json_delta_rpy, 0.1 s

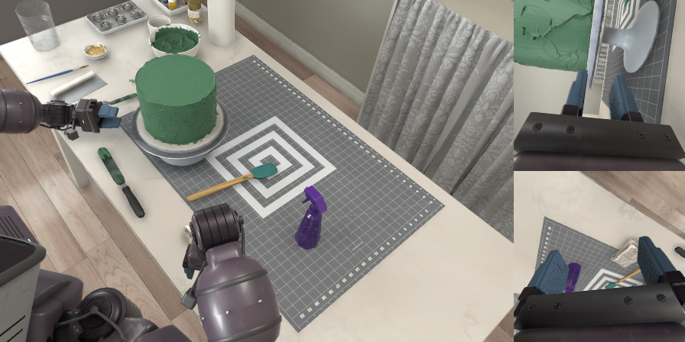R 364 -424 264, 0 0 -100, 0 100 0, 94. L 862 32 109, 16 -99 0, 1 0 -100, 32. Camera -8 -538 1074, 62 9 -78, 20 -98 5

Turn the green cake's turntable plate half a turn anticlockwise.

{"left": {"position": {"x": 0.6, "y": -10.5, "z": 0.5}}}
